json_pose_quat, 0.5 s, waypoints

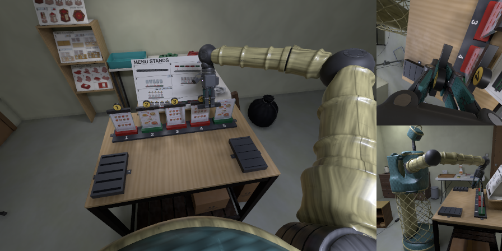R 723 -344 194, -35 4 -94, 92 -16 -35, 15. Base. Head -19 44. Camera 128 -27 677, 68 -23 -69, -32 -95 0
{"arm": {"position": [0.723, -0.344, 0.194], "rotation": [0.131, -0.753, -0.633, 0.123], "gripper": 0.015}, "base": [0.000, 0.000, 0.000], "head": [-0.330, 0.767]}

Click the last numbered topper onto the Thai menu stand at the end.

{"arm": {"position": [0.768, -0.458, 0.208], "rotation": [0.129, -0.753, -0.633, 0.129], "gripper": 0.000}}
